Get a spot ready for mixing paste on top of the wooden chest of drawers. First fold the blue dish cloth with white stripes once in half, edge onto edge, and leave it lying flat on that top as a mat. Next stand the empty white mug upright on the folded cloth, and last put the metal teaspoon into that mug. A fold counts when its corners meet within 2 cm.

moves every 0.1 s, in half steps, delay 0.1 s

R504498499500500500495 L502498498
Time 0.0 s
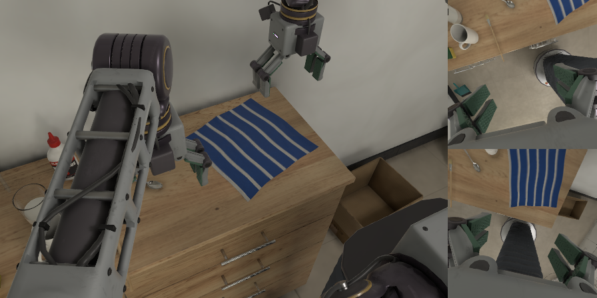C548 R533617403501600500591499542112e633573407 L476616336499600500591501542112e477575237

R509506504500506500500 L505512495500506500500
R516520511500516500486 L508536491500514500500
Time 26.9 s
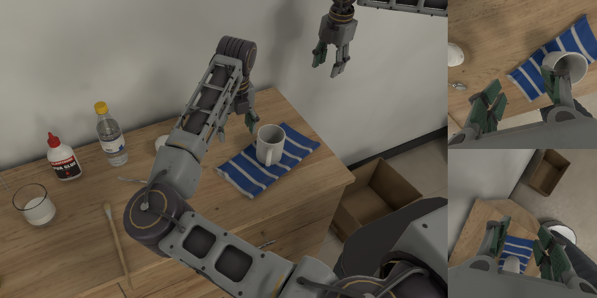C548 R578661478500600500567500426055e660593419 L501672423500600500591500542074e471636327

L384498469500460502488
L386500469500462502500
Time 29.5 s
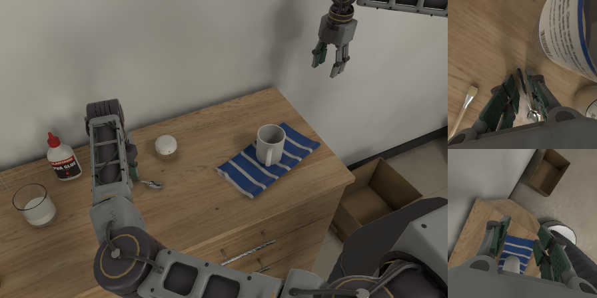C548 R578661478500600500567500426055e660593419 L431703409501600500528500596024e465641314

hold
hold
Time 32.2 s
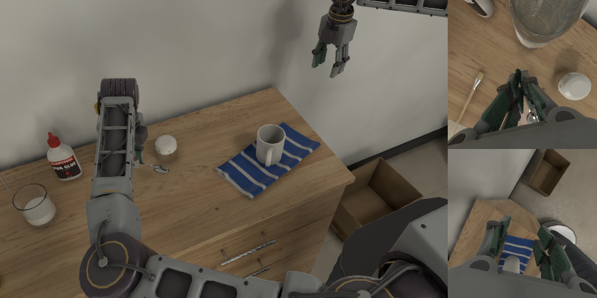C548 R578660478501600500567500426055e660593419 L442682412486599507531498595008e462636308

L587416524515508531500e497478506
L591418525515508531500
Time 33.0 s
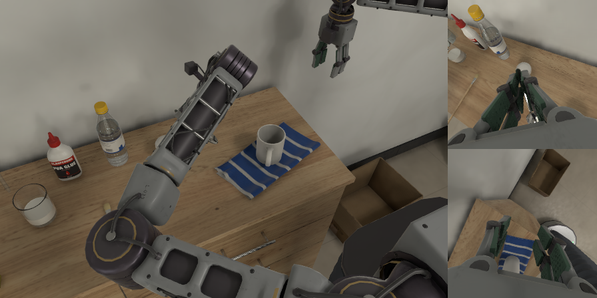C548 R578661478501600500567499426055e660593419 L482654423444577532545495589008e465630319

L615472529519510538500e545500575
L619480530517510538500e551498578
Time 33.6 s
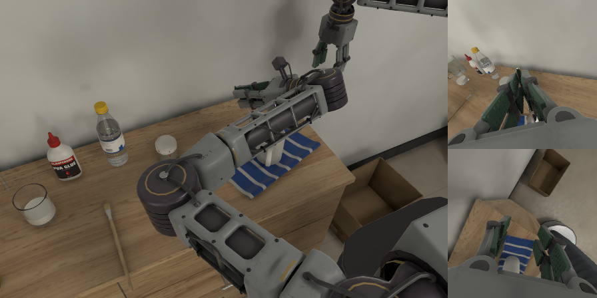C548 R578661478500600500567500426055e660593419 L519649433424541551555499583008e482629343

L570530509511506520500e548512539
L541550499506504511500
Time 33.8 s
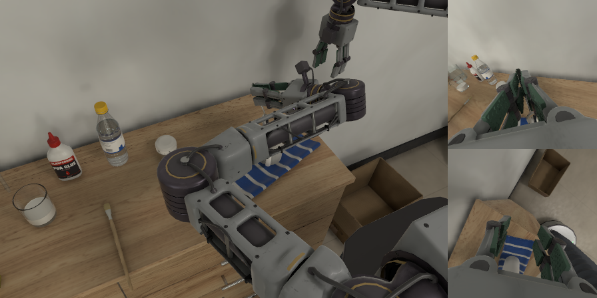C548 R578661478500600500567500426055e660593419 L527652435422532554557500582008e488630348

L520562493
L510570490
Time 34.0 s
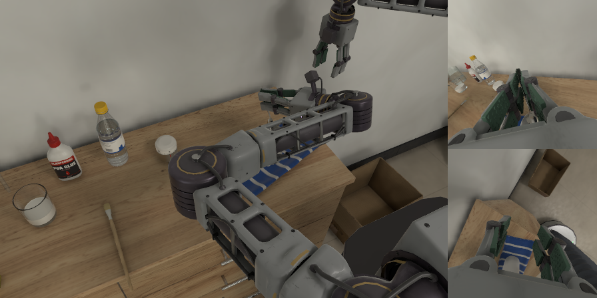C548 R578661478500600500567500426055e660593419 L529659434422530555557501582008e490633348

L508568489e511534498
L508564489e512528500
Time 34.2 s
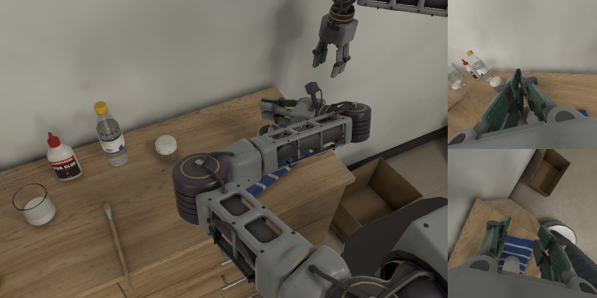C548 R578661478500600500567500426055e660593419 L530666434422530555558500582008e491637348

L508558489e512526500
L506544491
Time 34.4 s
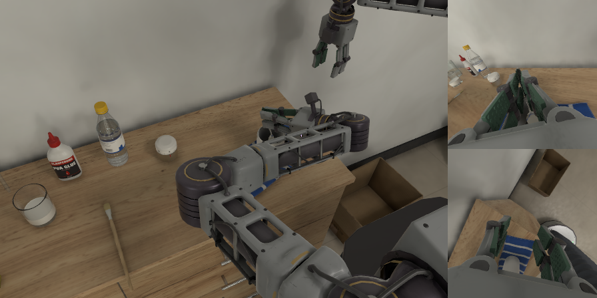C548 R578661478500600500567500426055e660593419 L531673433422530555557500582008e492640348

L503530494
L501520496
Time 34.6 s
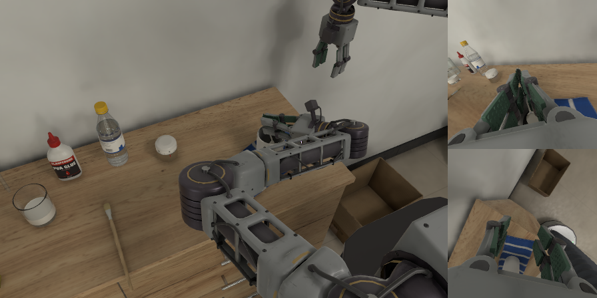C548 R578661478500600500567500426055e660593419 L532677433422530555558500582008e493642348

L500516498
L498510498
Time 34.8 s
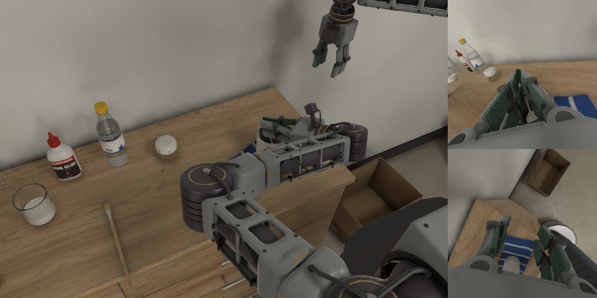C548 R578661478500600500567500426055e660593419 L532679433422530555558500582008e493643348

hold
hold
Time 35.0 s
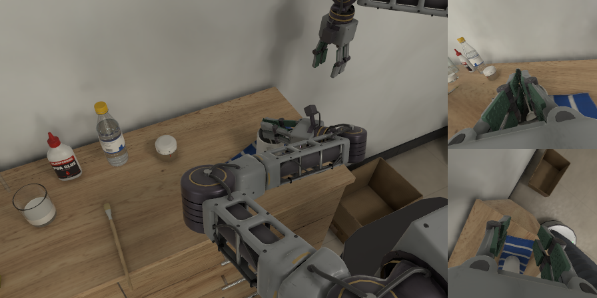C548 R578661478500600500567500426055e660593419 L532679433422530555558500582008e493643348

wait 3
L497498495
hold
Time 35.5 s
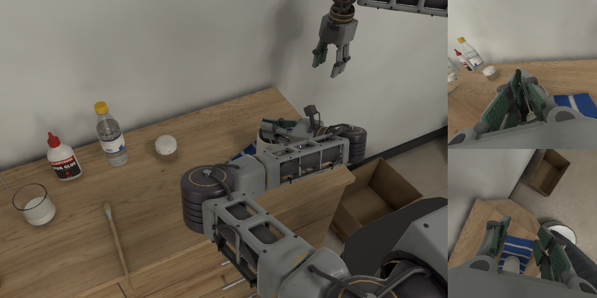C548 R578661478500600500567500426055e660593419 L532679433422531555558500582008e493643347

hold
hold
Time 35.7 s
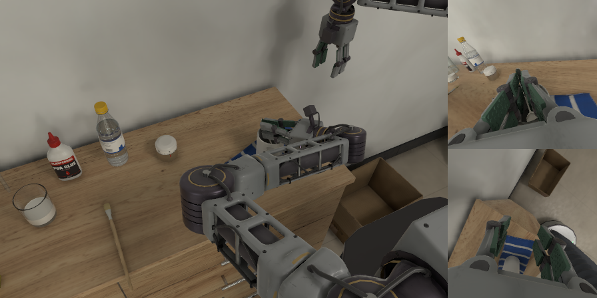C548 R578661478500600500567500426055e660593419 L531679432422531555558500582008e493643347

L500498498500500500510
hold
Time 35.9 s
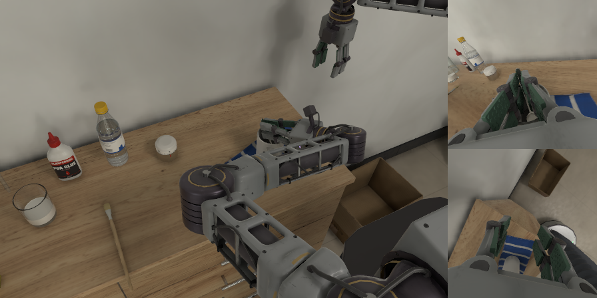C548 R578661478500600500567500426055e660593419 L531679432422531555558500582008e493643347

L498496498
L498496498
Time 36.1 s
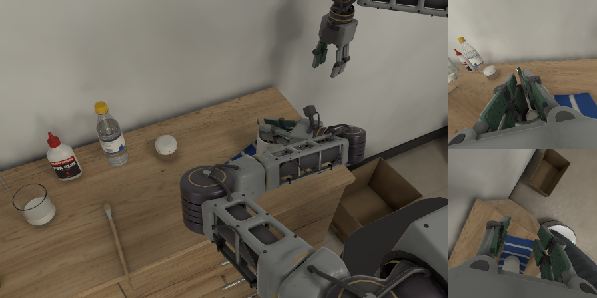C548 R578661478500600500567500426055e660593419 L531680432422531555558500582018e493643347

L503490494
L515478486
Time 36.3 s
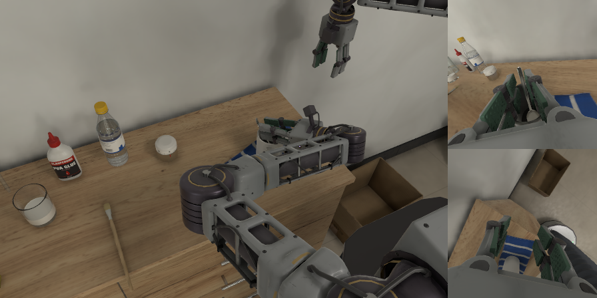C548 R578661478500600500567500426055e660593419 L531679432422531555558500582018e493643347

L524470482e506482511
L523472484e509462520
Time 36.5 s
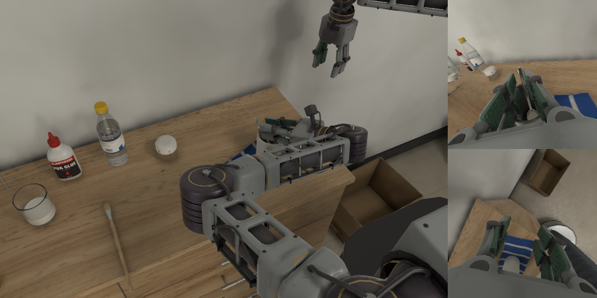C548 R578661478500600500567500426055e660593419 L533677431422531555558500582018e493641348

L517474487e509430528
L513476486e513414531
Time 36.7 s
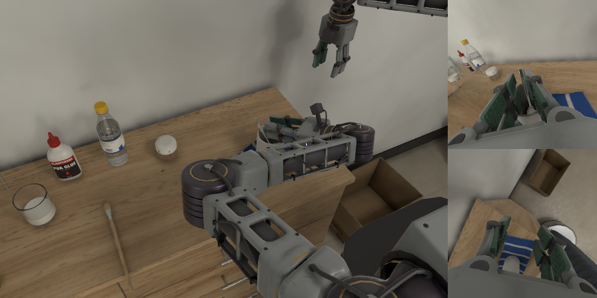C548 R578661478500600500567500426055e660593419 L535675430422531555558500582018e494635351

L513474486500498498516e514422525
L517464485e522416524
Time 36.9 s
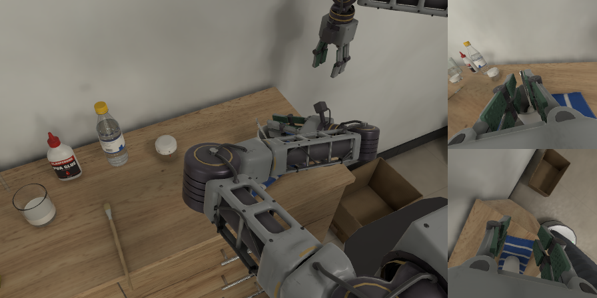C548 R578661478500600500567500426055e660593419 L537672428422530555558500581018e496626354

Re489506502 L522450482e525404521
L526438478500500500517e526398515
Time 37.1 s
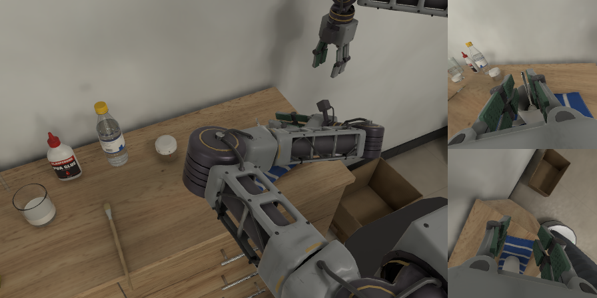C548 R578661478500600500567500426055e660593419 L539669427422531555558500582034e498616356

L529428477e531400510
L529426477498498500517e530406503
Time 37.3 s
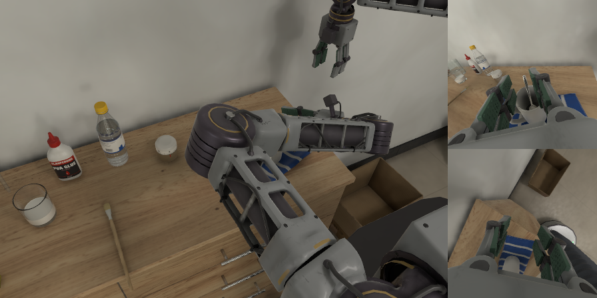C548 R578661478500600500567500426055e660593419 L542662425422530555558500581050e501605357

L524432480e528426501
L517454485e517450497
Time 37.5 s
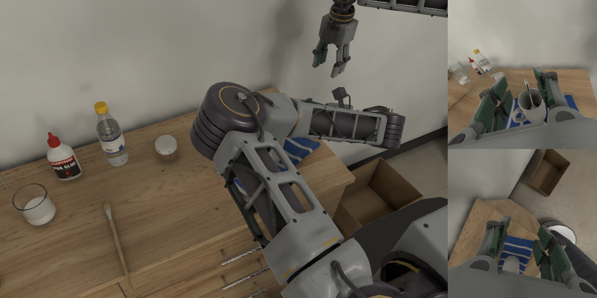C548 R578660478500600500567500426055e660593419 L545655423422531555558500582060e504596357

L508478491
hold
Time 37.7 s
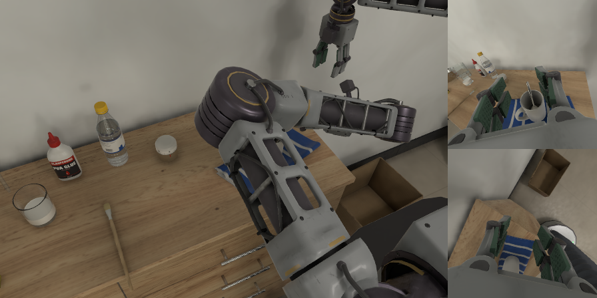C548 R578661478500600500567500426055e660593419 L547651421422531555558500582060e505593357

hold
hold
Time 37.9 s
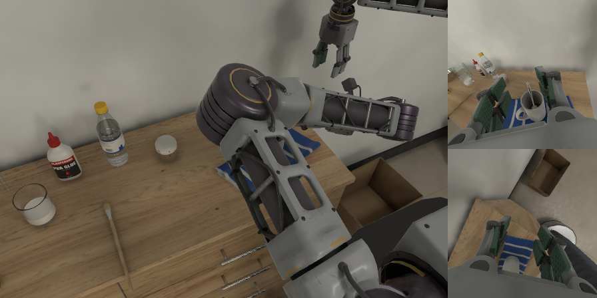C548 R578661478500600500567500426055e660593419 L547651422422531554557501582060e505594357

hold
hold
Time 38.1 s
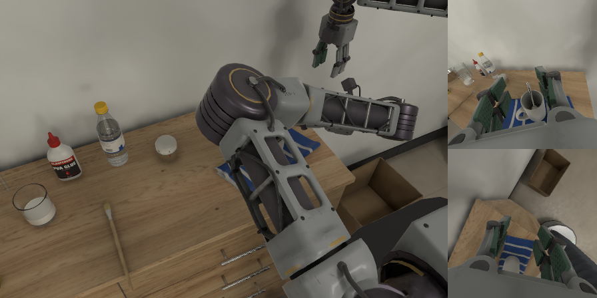C548 R578661478500600500567500426055e660593419 L547651422422531554557501582060e505594357

hold
hold
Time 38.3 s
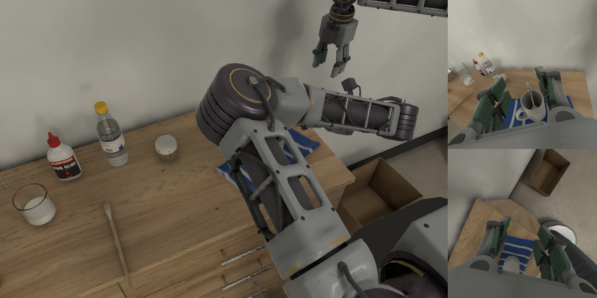C548 R578661478500600500567500426055e660593419 L547651421422531554557501582060e505594357

hold
hold
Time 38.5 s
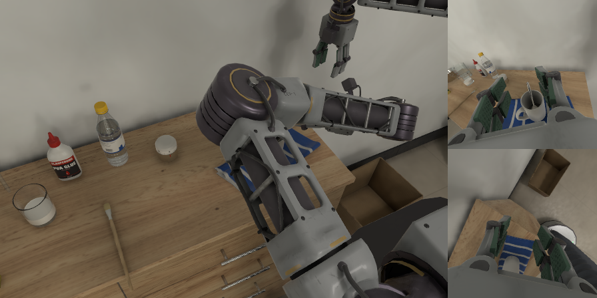C548 R578661478500600500567500426055e660593419 L547651422422531554557501582060e505594357

hold
hold
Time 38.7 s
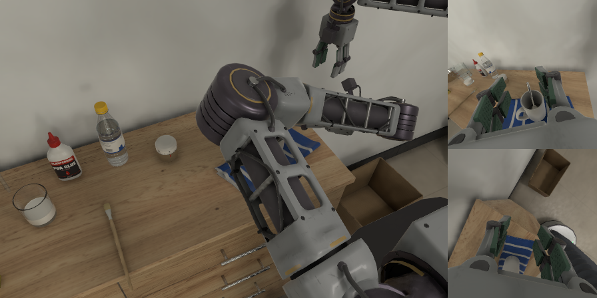C548 R578661478500600500567500426055e660593419 L547651422422531554557501582060e505594357

done
